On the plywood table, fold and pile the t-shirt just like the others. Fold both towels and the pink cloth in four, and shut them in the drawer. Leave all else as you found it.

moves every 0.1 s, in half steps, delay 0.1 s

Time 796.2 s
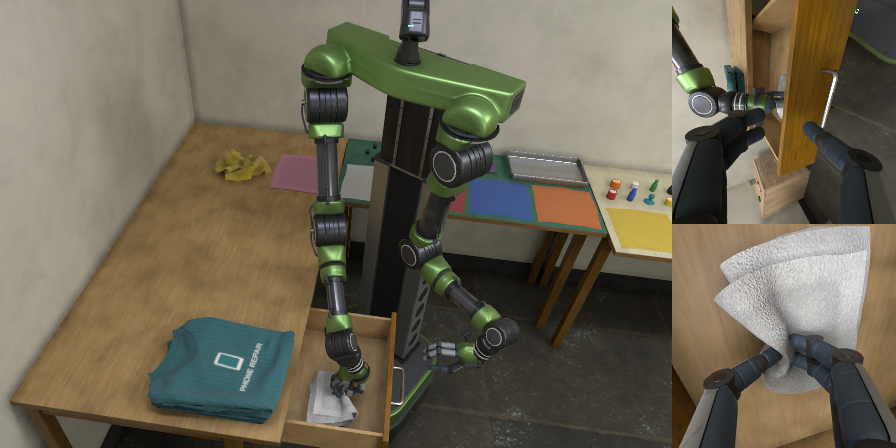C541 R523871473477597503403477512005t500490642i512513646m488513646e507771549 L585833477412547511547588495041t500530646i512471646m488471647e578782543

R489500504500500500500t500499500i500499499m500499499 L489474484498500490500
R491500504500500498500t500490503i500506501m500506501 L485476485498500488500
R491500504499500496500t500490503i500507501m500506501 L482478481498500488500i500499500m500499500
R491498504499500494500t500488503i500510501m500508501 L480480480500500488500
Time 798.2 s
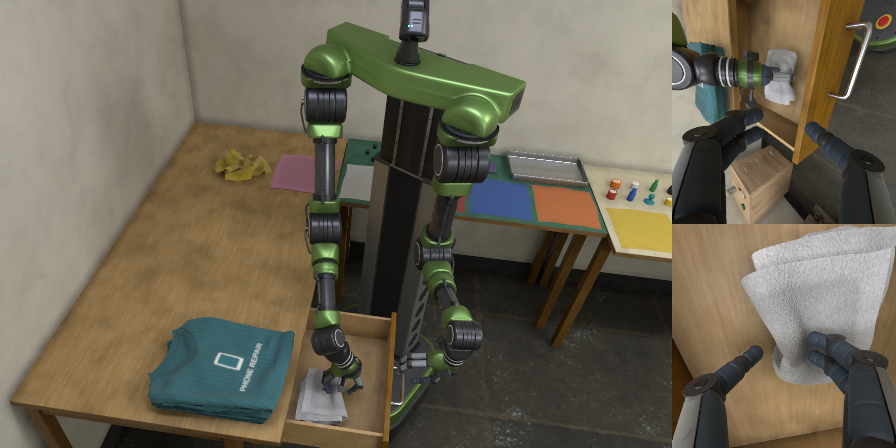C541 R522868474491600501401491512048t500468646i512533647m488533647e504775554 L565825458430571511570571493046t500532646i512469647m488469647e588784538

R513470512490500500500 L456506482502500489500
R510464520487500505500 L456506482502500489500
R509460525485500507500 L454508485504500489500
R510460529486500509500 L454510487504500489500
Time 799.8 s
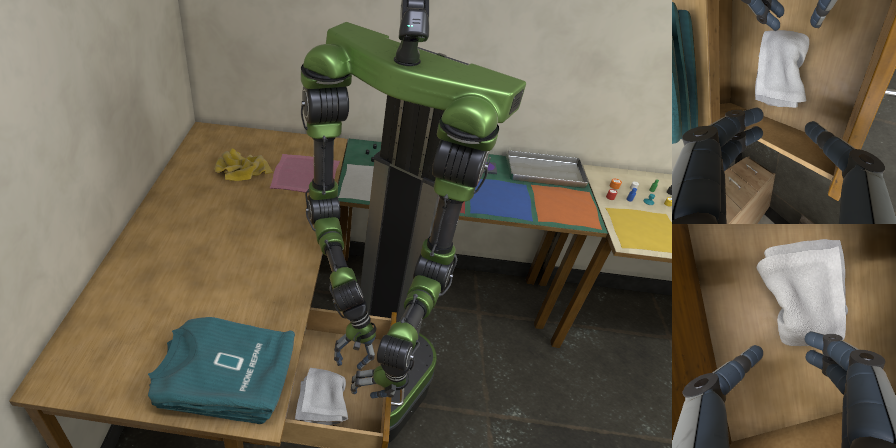C541 R528853489477593470403482518046t500468646i512531647m488531647e502784592 L535836452451585517586551496046t500532646i512469646m488469647e584784520

R506498519491502504500 L464534503502502489500
L470534504500500490500
L474534503500500492500
R501500504 L478536504500500492500
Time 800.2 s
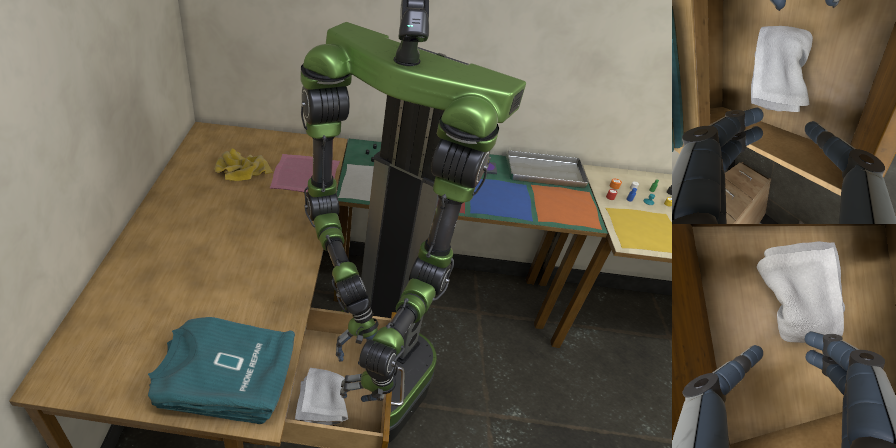C541 R529853492475591466404481520046t500468646i512531647m488531647e501784595 L529842452456588518589545495046t500532646i512469647m488469647e581783517

L480536504500502492500
L484538503498502490500
L486538503498502490500
L489538504498500492500
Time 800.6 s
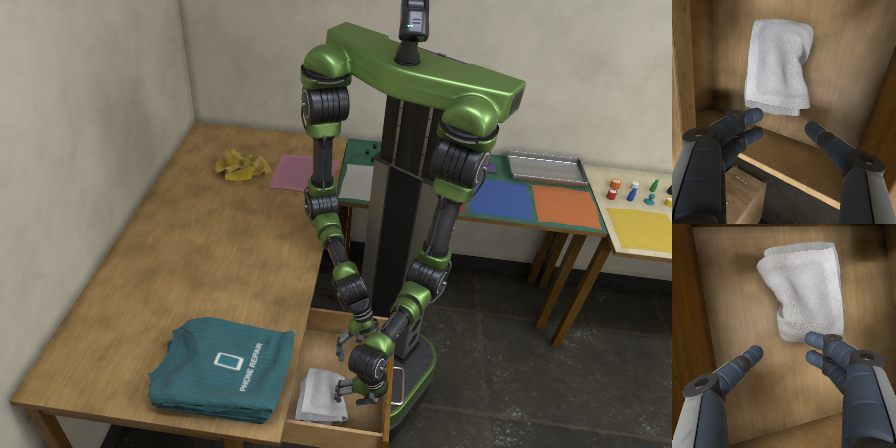C541 R529853492475591466404481520046t500468646i512531647m488531647e501784595 L526847452460590518591542495046t500532646i512469646m488469647e580783515

L491534504498502492500
L495524503
hold
hold
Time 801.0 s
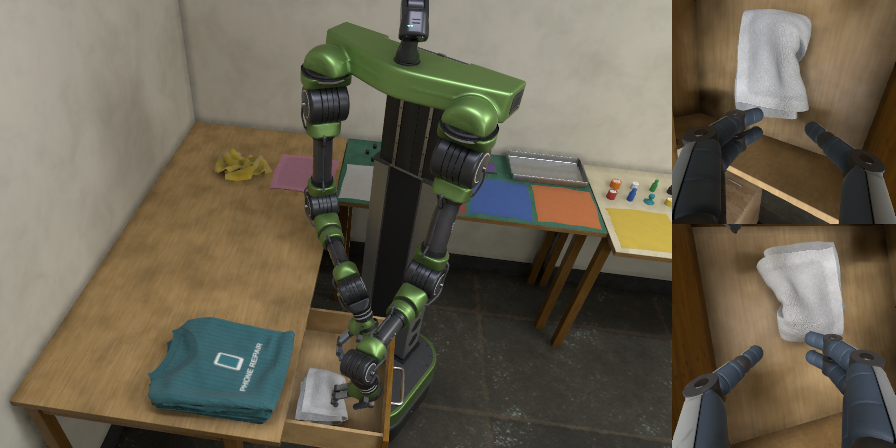C541 R529853492475591466404481520046t500468646i512531647m488531647e501784595 L525854452464592518593537494046t500532646i512469647m488469647e578782513

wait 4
L498498502
hold
hold
R496504501498500502500 L499502504502498500500
R491508498 L497508507504496499500
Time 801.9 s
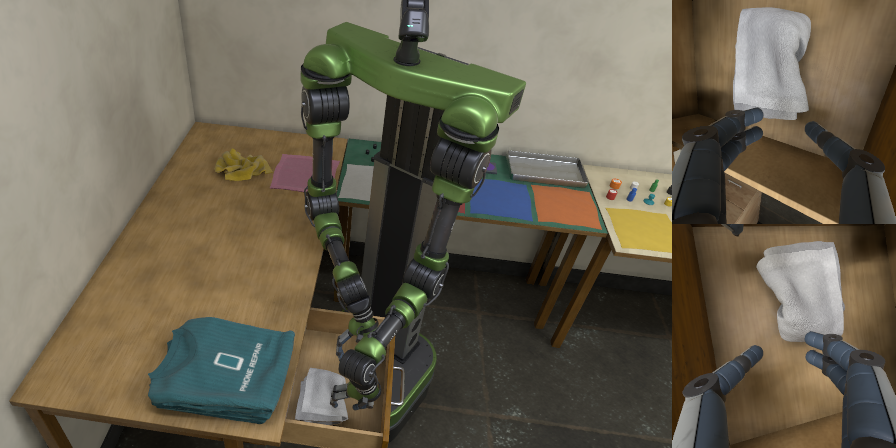C541 R529853492475591466404481520046t500468646i512531647m488531647e501784595 L524854453464592518593537494046t500532646i512469647m488469647e578782513

R487514497497502505500 L496514511505494497500
R482518493495504507500t500499500 L494520511505492495500i500499500
R480522494494504509500 L495524513507490494500
R478524494492504510500 L495528513507490494500
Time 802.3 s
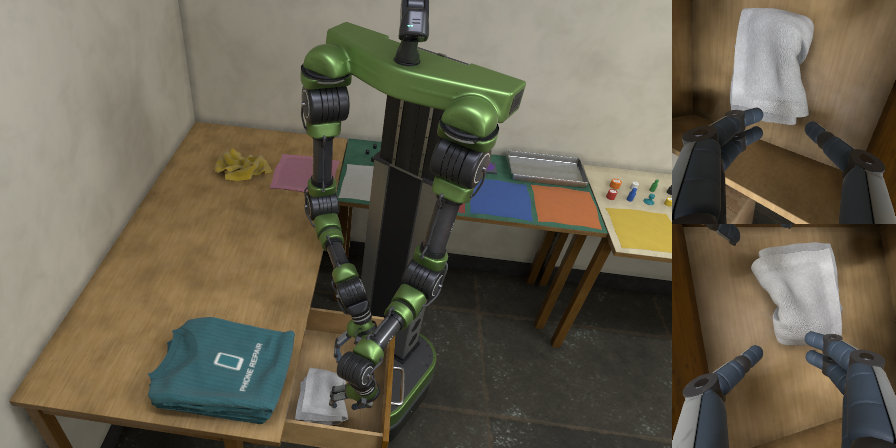C541 R526856491471589465405478522046t500468646i512531647m488531647e501784595 L524857454466592519594535499046t500532646i512469646m488469647e576782512

R480528494492504512500 L495530513509490494500
R480532494492504512500i500501500m500501500 L494532511509488494500t500501500m500499500
R485534495492506512500 L496534511511488494500
R487534495492506512500 L498534509511488494500
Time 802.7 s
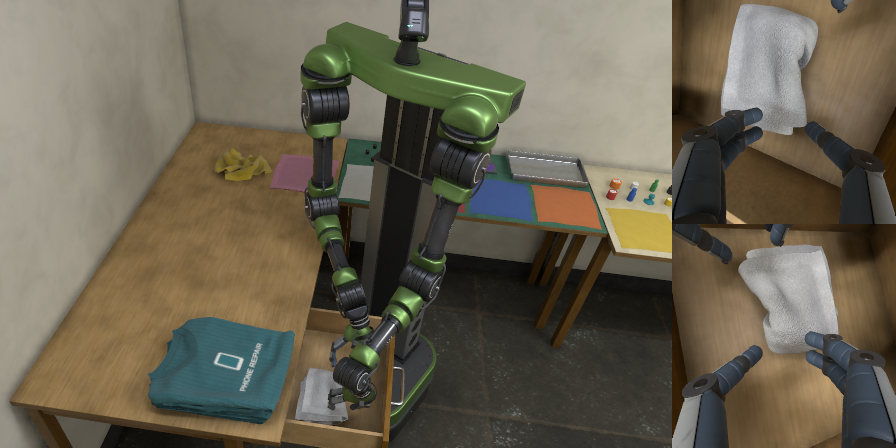C541 R523861489465586462407473525047t500467646i512531647m488532647e501784594 L523862456467592522595532506047t500533646i512469646m488469647e574781509

R491534498492504510500 L497534507509490494500
R496534499494502509500 L499534504507492496500
R498534502495502505500 L498532502504494497500
R500534502 L500532502
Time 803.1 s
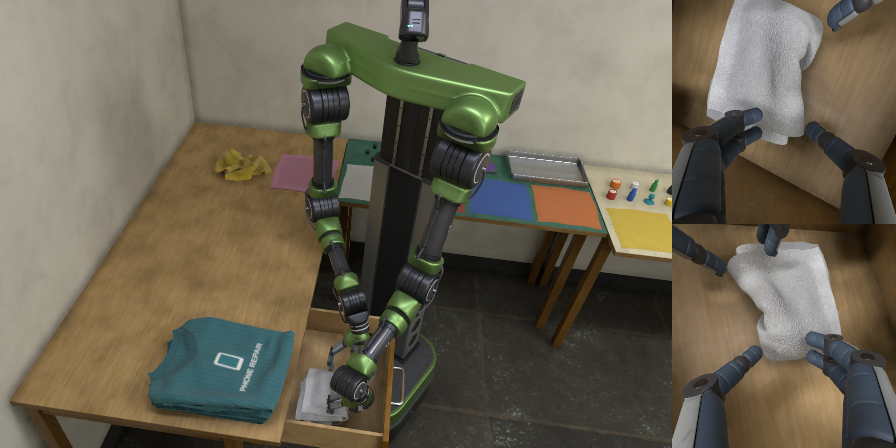C541 R522867489459582460409469528047t500467646i512532647m488532647e502784592 L522868457469592525595529513047t500533646i512469646m488469647e571780505

R500532502 L500530502
R500530502 L500526502
R500524502 L500522502
R500520502 L502518502
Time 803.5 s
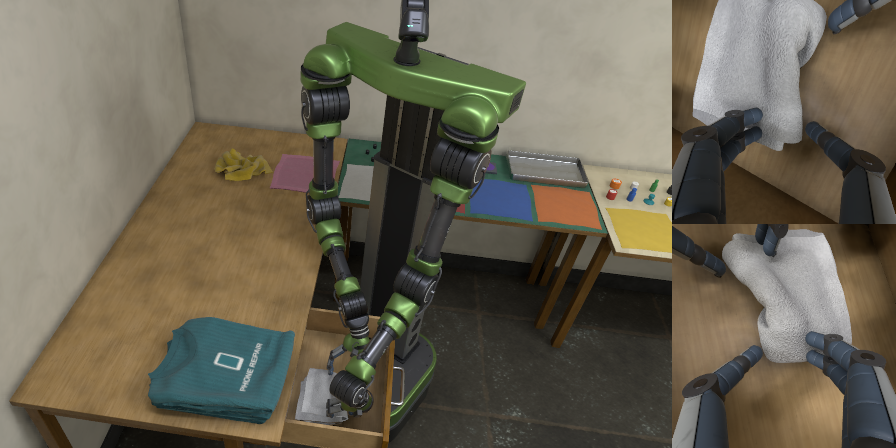C541 R522872489459582459409469529047t500467646i512532647m488532647e503784590 L522873457469592525595529513047t500533646i512469646m488468647e570779503

R500514502 L500512502
hold
hold
Lt500502501
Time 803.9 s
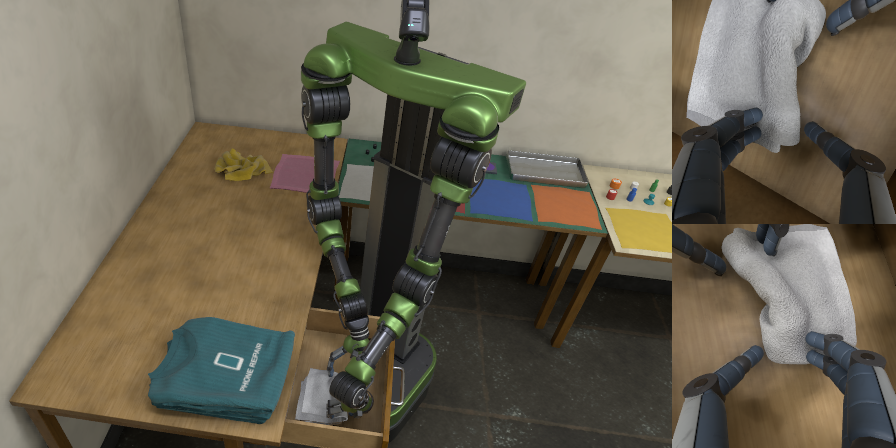C541 R522873489459582459409469529046t500469645i512532647m488532647e503784589 L523873457470592525595528513046t500531645i512469646m488467647e569779502

Lt500503501
Rt500497501
R496504503t500501500i500498499m500498499 Lt500499500i500501500m500501500
R495504503503502504500t500505499i500495499m500495499 L496508501t500494499i500505499m500505499
R492504502t500511497i500491498m500491498 L494506501501500504500t500488497i500509498m500510498
R492502502501502506500t500519495i500485497m500485497 L492504502t500481495i500515497m500516497
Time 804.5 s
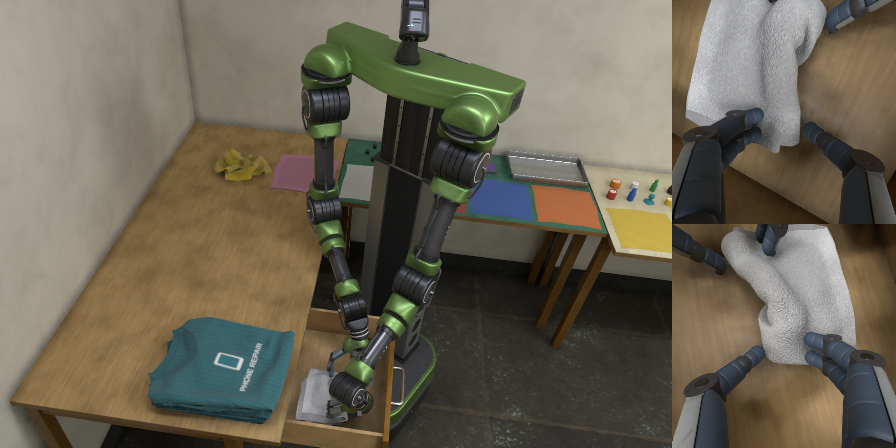C541 R522874489459582459409469529040t500472645i512529646m488529646e503784589 L522874457470592525595528513041t500528644i512471646m488469646e569779502

R492498502501502506500t500518495i500485497m500485497 L494502501499500504500t500483495i500515497m500517497
R495498503499502506500t500516495i500486497m500486497 L495500503499500504500t500484495i500515496m500518496
R495498503t500508498 L495500505t500489497i500512497m500515496
R495498503501504506500t500503501i500494500m500495500 L495500503501498504500t500496500i500506499m500510498
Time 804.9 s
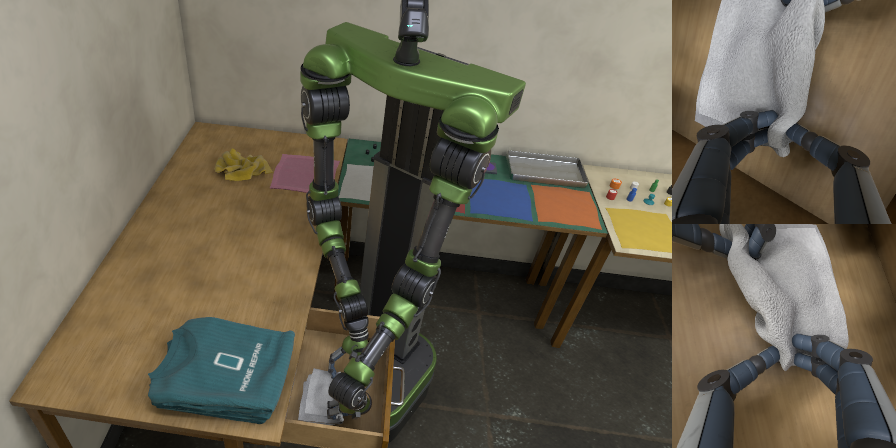C541 R520874489456580460411466530010t500489640i512516644m488516644e503784589 L521874457467591524594531513008t500509639i512486643m488483644e569779502

R494498501501504506500t500502501i500495500 L495502503t500498501i500505500m500507499
R494500501502504508500t500501501i500496500m500497500 L495502503501498504500t500499501i500503500m500505500
R494500501501504506500t500504499i500494498m500494499 L495502503t500495499i500506499m500507499
R494500501501504506500t500504499i500494498m500495499
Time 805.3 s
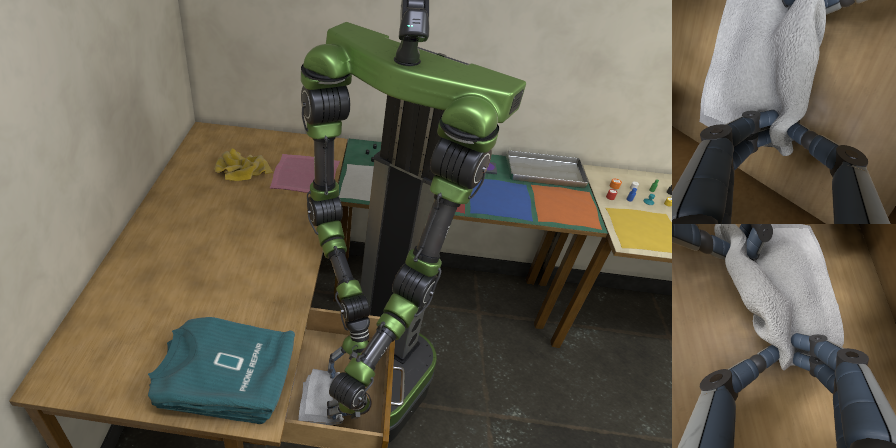C541 R519874489452579462413462531011t500488642i512516646m488515645e504784588 L520874457465590524594532514009t500511642i512486645m488485645e569779502

Rt500503500i500495499m500496499 L496502503t500496499i500505499m500506499
Rt500501500i500497499m500498499 Lt500497500i500503499m500504499
Rt500500501i500498500m500499500 Lt500499501i500502500m500503500
Rt500499501i500499500 L498502502500500500500t500500501i500501500m500501500
Rt500503500i500496499m500496500 Lt500495499i500505499m500505499
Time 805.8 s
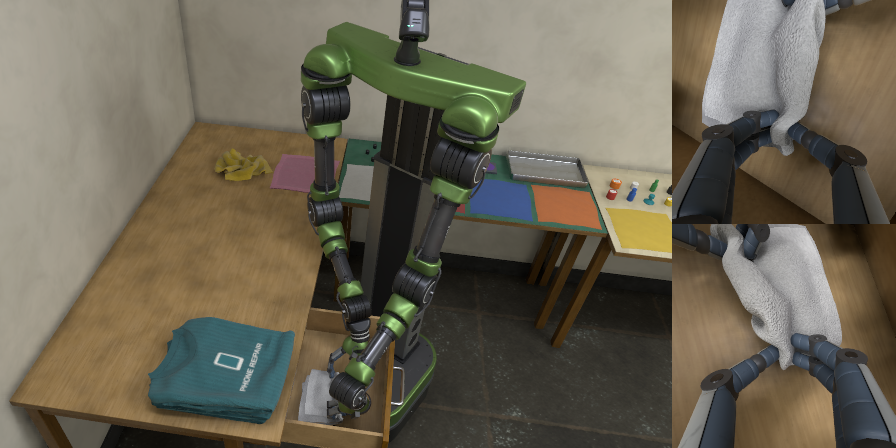C541 R519874489450578463414461532011t500487644i512516646m488515646e504784588 L520874457465590524593533514009t500512643i512487646m488485645e569779502

Rt500508497i500492497m500492498 Lt500492497i500507497m500508498
Rt500515493i500486495m500487495 Lt500486494i500512495m500513496
Rt500518491i500484493m500485493 Lt500483491i500515493m500516494
Rt500518491i500483493m500484493 Lt500483491i500515494
hold
Rt500518491
Lt500485493
hold
L501502504500500500500
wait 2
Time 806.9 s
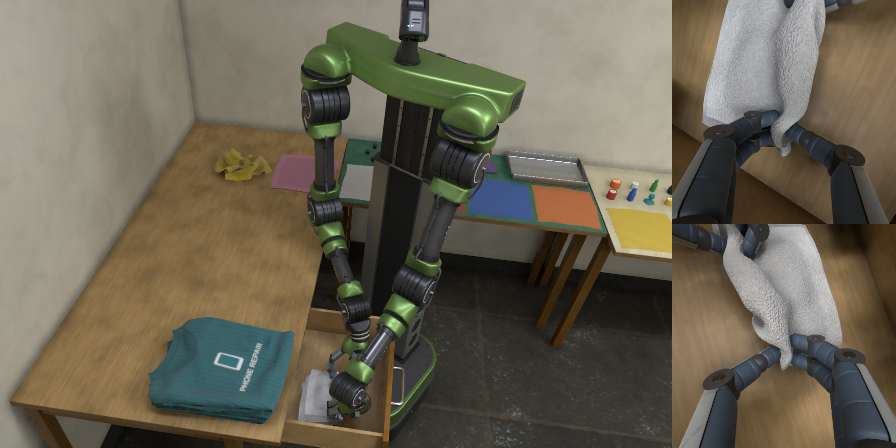C541 R519874489450578463414461532007t500489643i512514646m488513645e504784587 L519874457464590524593533514005t500509641i512487645m488486645e569779503

hold
hold
R498494502 L496498503
R499486504500498498500 L493490504500502502500
R497480505502498498500 L488484502498504502500
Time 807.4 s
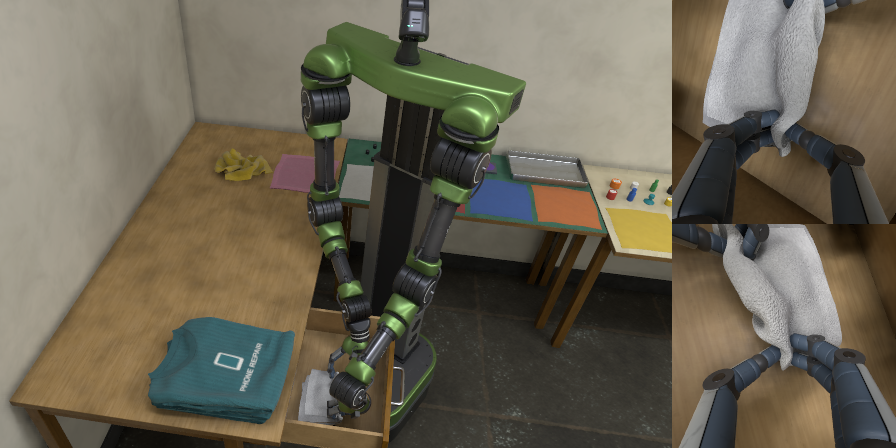C541 R518873489451579463414461532007t500489643i512514646m488513645e504784588 L519873457464590524593533514005t500509641i512487645m488487645e569779503

R497474505503498495500 L486478503499506504500
R495470505 L486474503499508504500
R495466507503498495500 L484468503499508504500i500516493
R493462507505498495500 L482464504499510504500
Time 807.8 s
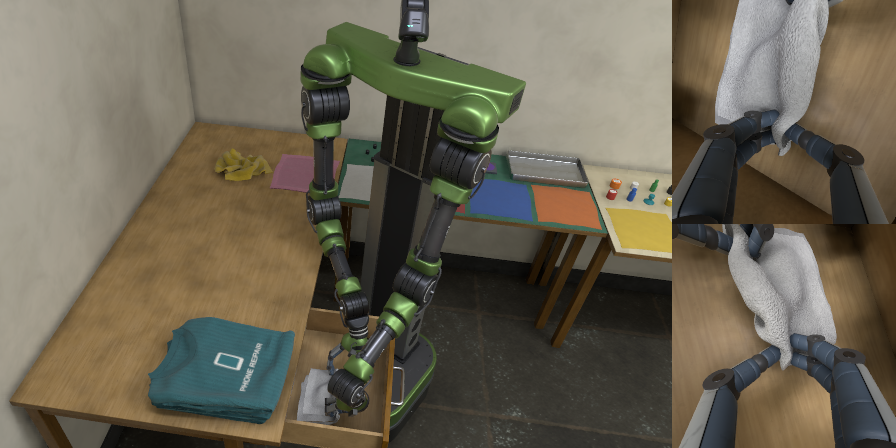C541 R518869490453580464413462531007t500489643i512514646m488513645e502784591 L517870457463589525593536510003t500508641i512487645m488488645e570779504

R493460507505498495500 L482462504497510505500
R491458506505498495500 L482460504497510507500
R491458508505498495500 L482458504497510507500
R491456506505496495500 L480456502499510506500
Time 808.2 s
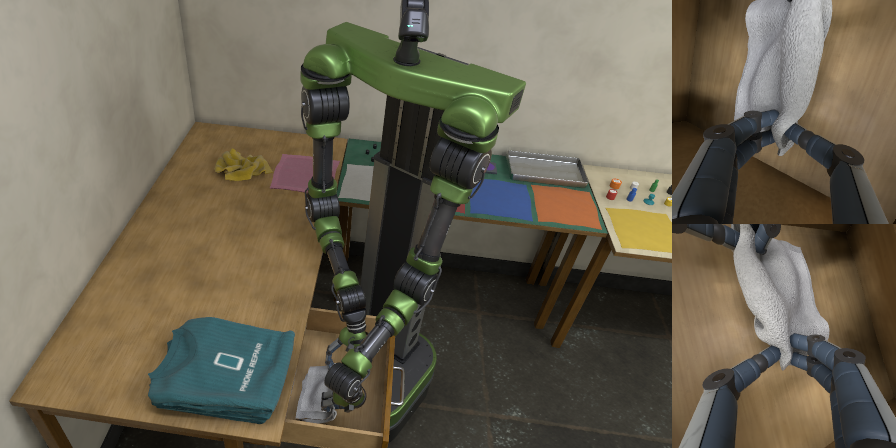C541 R517862491456583466411464528007t500489643i512514646m488513645e501784594 L514863457462589526592538504003t500508641i512487645m488488645e570780506

R489454506505496495500 L480456502499510506500
R487454507505498497500 L480454502499508506500
R487454507505500497500 L482454502497504507500
R487454505506500499500 L482454504498502509500
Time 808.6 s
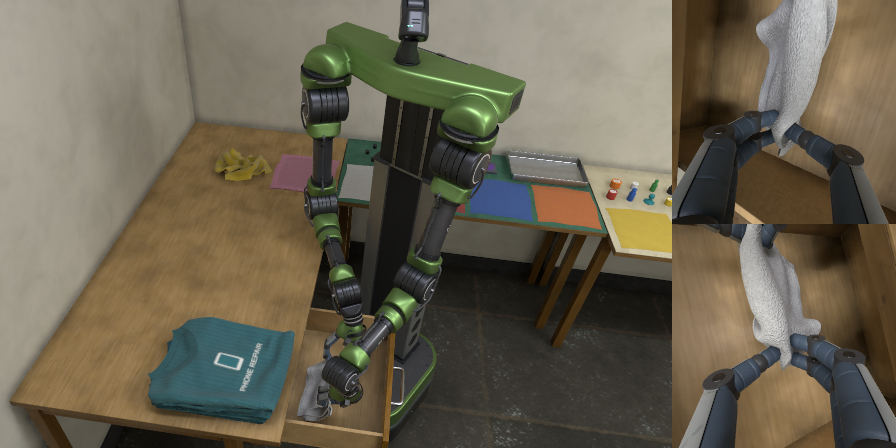C541 R515855492458585468410466526007t500489643i512514646m488513645e501784596 L511856457460588527591542500003t500508641i512487645m488488645e571780507

R487454505 L484454503498500509500t500486493
R487454505504500499500 L484454503500498508500m500514494
R487456507504500499500 L484454501500498508500
R487458505504500499500 L484456503500498508500
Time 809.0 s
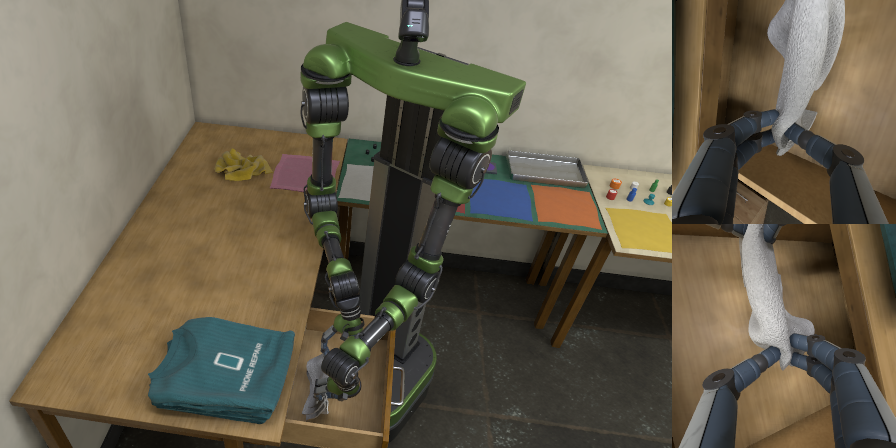C541 R513848492459586470410466525007t500489643i512514646m488513645e500784597 L508849458456586526589546500003t500508641i512487645m488488645e572781509

R487460505504500501500 L486458503498498509500
R487462505504500501500 L488460502
R487464505 L488462502499500506500
R487466505504500499500 L490466502499500506500
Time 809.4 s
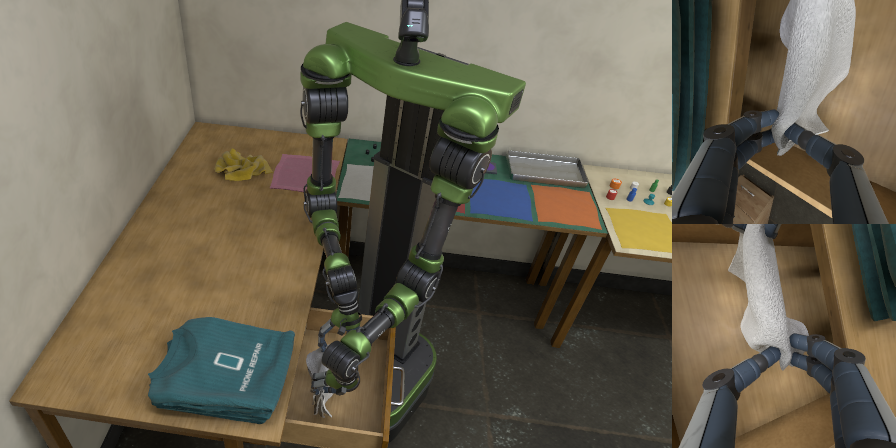C541 R510842493459587472410465524007t500489643i512514646m488513645e500784598 L506842458452584525587549500003t500508641i512487646m488488645e572781510

R489470504 L490468502
R489474504 L492472502499498504500
R493478504 L494476501499498504500
R495486503 L496484501
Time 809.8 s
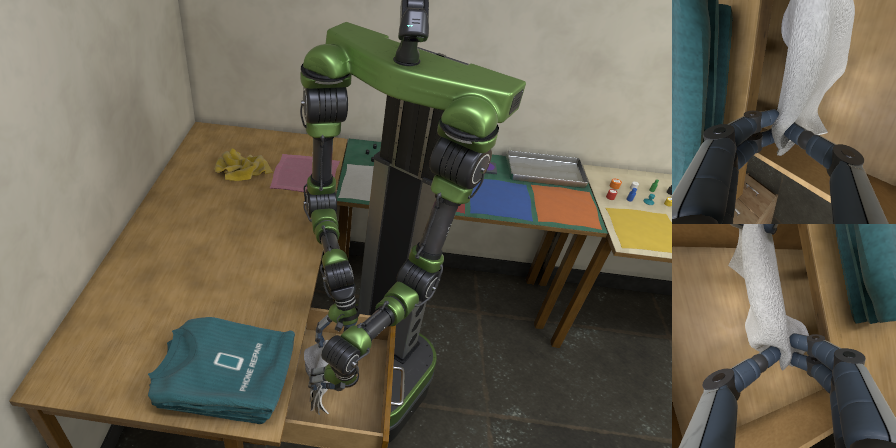C541 R508837493459587473409465524007t500489643i512514646m488513645e500784598 L504838458450583524586551501003t500508641i512487646m488488645e573781510

hold
hold
hold
hold
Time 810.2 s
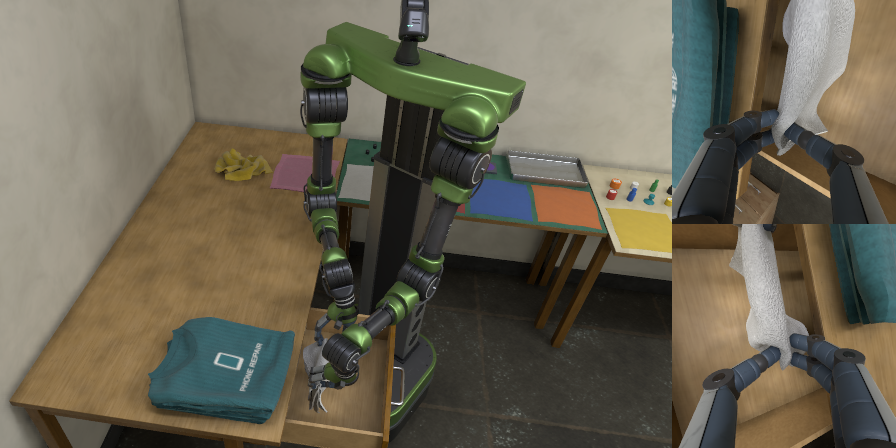C541 R508837493459587473409465524007t500489643i512514646m488513645e500784598 L504837458449583524585552501003t500508641i512487646m488488645e573781510

hold
hold
hold
hold
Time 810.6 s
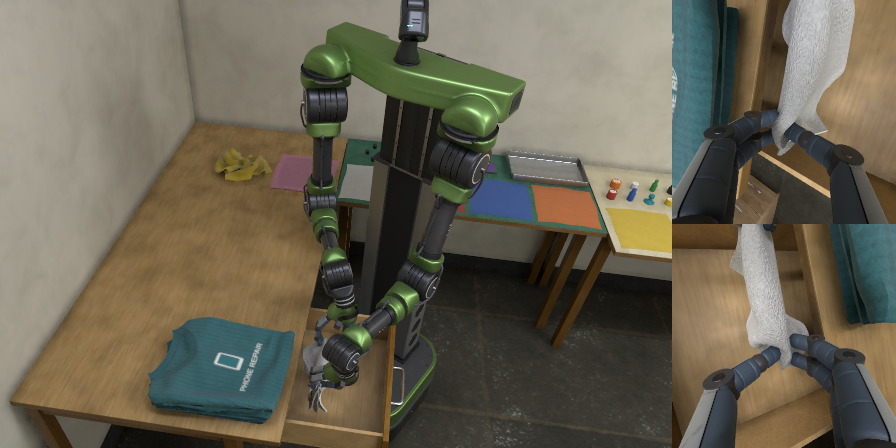C541 R508837493459587473409465524007t500489643i512514646m488513645e500784598 L504837458449583524585552501003t500508641i512487646m488488645e573781510

hold
hold
hold
hold
